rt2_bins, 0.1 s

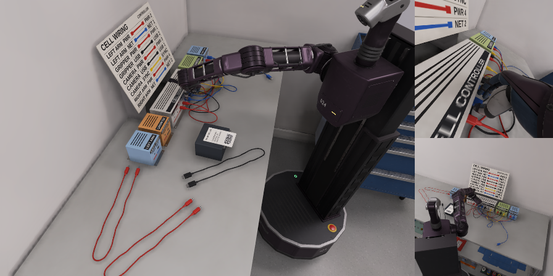R 550 -401 65, 13 -13 -98, -66 -75 1, 17, tips 13 24 104, 21 53 106, 6 54 105, -9 36 47, -18 35 43. Base. Camera 795 551 831, -23 -64 -73, -94 34 0

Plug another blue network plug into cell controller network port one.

0 125 130 133 128 128 128 182 127 128 128 128 128 128 128 128 128 128 128 129 128 127 129 128 128 128
